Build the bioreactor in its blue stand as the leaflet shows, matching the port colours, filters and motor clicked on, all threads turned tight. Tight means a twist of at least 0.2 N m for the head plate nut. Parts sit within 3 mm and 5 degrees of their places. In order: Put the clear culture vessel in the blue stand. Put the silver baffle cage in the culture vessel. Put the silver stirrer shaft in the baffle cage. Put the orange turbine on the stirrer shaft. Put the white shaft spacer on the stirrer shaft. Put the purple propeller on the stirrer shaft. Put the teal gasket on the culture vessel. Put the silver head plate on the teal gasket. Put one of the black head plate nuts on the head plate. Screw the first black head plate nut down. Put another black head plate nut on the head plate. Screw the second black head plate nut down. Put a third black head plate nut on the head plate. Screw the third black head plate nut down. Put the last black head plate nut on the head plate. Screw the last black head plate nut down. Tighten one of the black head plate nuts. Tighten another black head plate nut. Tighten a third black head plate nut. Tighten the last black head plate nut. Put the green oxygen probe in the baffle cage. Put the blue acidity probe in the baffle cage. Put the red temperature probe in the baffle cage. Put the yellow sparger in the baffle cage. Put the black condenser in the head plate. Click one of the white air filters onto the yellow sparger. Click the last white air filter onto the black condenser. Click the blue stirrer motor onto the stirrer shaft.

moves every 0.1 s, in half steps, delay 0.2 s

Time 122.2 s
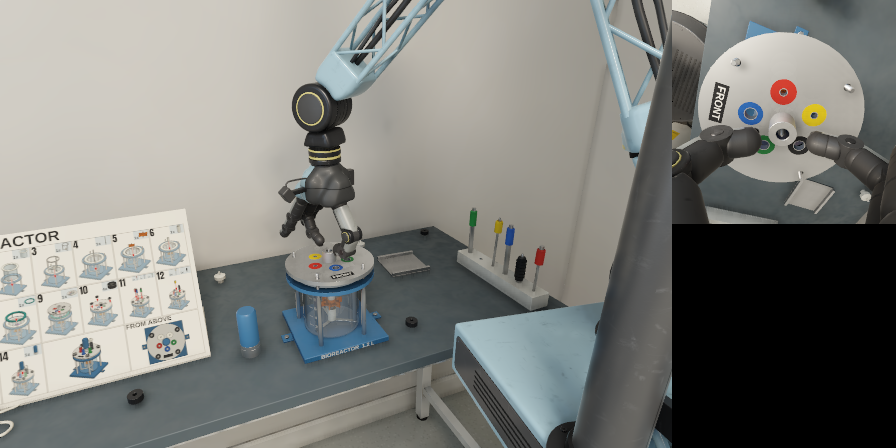C521 R495586437500600502438498578040t500467658i530618663m500531660r470625657e571444389

hold
hold
hold
Rt500498502i500505496m500501502
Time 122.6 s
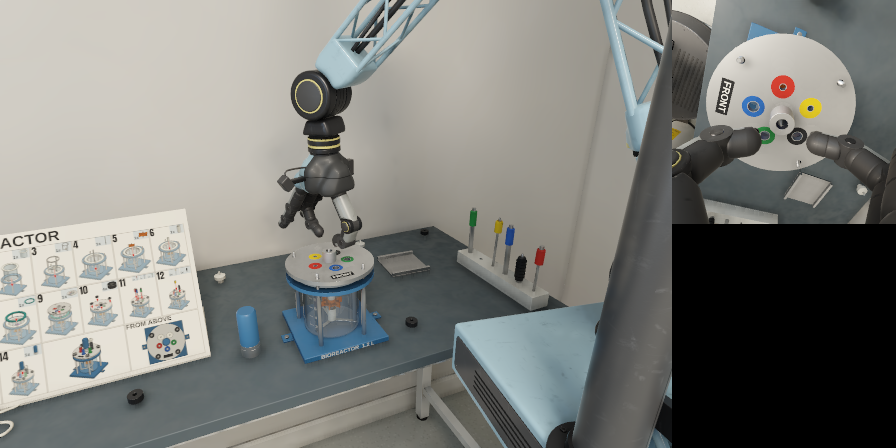C521 R494582437500600502438499578040t500467658i530619662m500531660r470625657e573443387

Rt500487512m500513511
Rt500466521i500505496m500534519
Rt500452518i500504496m500551516
Rt500456508m500545507
Rt500469499m500528499
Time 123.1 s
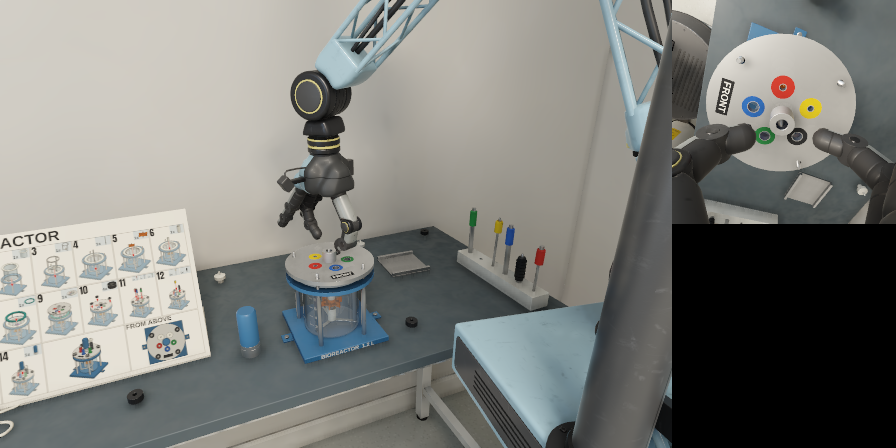C521 R494582437500600502438499578065t500456669i530622659m500544671r470625657e573443387

Rt500483496i500501499m500511498
hold
hold
R508486521t500501500m500496500
